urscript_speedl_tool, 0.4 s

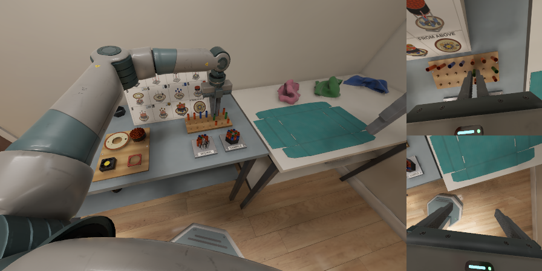R 498 247 225, 0 100 0, 98 0 -19, 128. L 57 452 542, 0 100 0, 97 0 23, 11. Base. Head 11 49. Camera 512, 0 75 66, 100 0 0

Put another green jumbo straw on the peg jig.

speedl(in_tool([0.000, 0.000, 0.000, 0.00, 0.00, 0.00]), a=5) # right
rq_move(0) # right
speedl(in_tool([-0.001, 0.000, -0.016, 0.00, 0.00, 0.00]), a=5) # left
rq_move(240) # left
set_base([0.000, 0.000, 0.000])
set_head([0.00, 0.00])
